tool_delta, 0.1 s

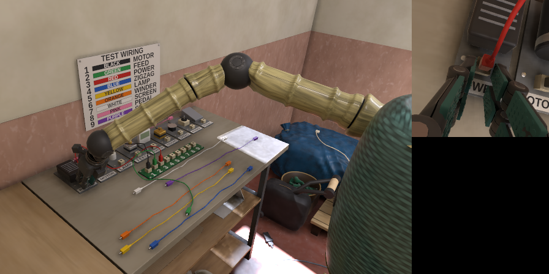R -375 735 926, -40 86 31, 63 1 78, 21. Base. Camera 773, 4 50 87, 100 -7 0

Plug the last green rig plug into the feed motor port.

R502499476500499501500 B500500500
